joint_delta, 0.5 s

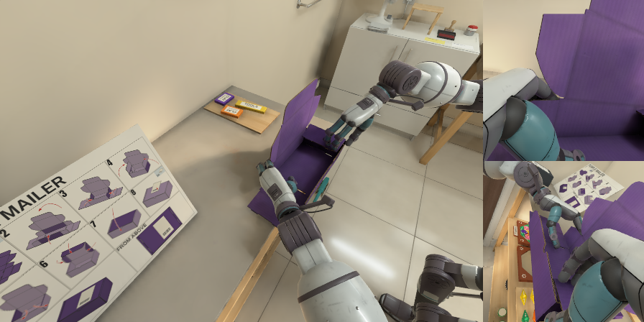R joints 63 49 -40 122 67 -61 -8, 628 -95 880, 11 14 -98, 49 85 18, 53, tips 26 23 153, 30 93 155, 4 100 156. L joints 48 44 -34 104 70 -20 25, 744 111 827, 19 -79 -58, -93 3 -36, 55, tips 30 -22 153, 29 -100 155, 6 -96 154. Torso joints 415. Base. Camera 581 588 1416, 38 -56 -74, -82 -58 2

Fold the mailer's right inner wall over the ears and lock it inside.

R559469479382700428226477t497512498i500492499m501496498 L500498497495499505492504t491504501i500502500m500501500 B500500500
